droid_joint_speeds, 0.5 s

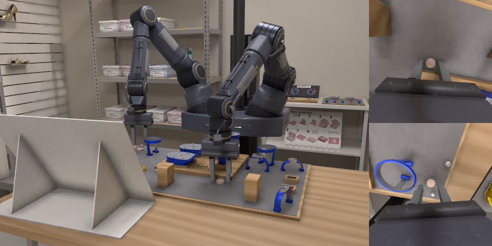R joints 16 33 -4 118 -39 27 -2, 377 -308 830, 0 0 -100, 30 -95 0, 37. L joints -10 65 -3 70 -22 50 31, 585 109 807, 0 1 -100, 13 -99 -1, 37. Torso joints 530. Base. Camera 1524 409 1199, -89 -40 -22, -40 91 -2

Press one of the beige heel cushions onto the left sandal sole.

[0.00, 0.00, 0.00, 0.00, 0.00, 0.00, 0.00, 0.66, 0.01, 0.00, 0.00, 0.02, -0.01, -0.03, -0.01, 0.83, 0.000, 0.000, 0.000, 0.000]
